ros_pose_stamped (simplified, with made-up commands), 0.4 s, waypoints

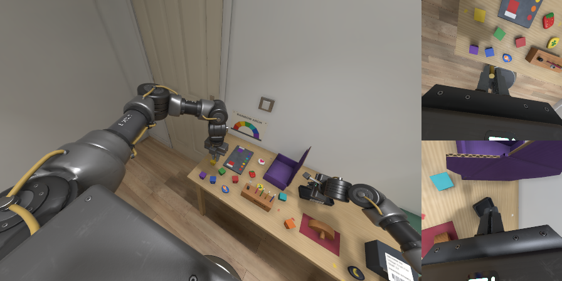R 682 -253 147, 55 9 -83, 83 -1 55, 5. L 550 234 232, 0 0 -100, -3 -100 0, 12. Base. Camera 123 38 828, 63 33 -70, 47 -88 0
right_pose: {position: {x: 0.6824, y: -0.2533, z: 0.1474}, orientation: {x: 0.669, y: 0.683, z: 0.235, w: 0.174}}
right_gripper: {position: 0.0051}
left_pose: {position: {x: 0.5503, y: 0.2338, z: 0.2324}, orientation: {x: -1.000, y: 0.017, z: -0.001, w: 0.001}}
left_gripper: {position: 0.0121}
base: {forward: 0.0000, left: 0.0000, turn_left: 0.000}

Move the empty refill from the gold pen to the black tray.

right_pose: {position: {x: 0.7059, y: -0.2790, z: 0.0814}, orientation: {x: 0.604, y: 0.755, z: 0.152, w: 0.204}}
right_gripper: {position: 0.0060}
left_pose: {position: {x: 0.5501, y: 0.2340, z: 0.2324}, orientation: {x: -1.000, y: 0.017, z: -0.001, w: 0.001}}
left_gripper: {position: 0.0071}
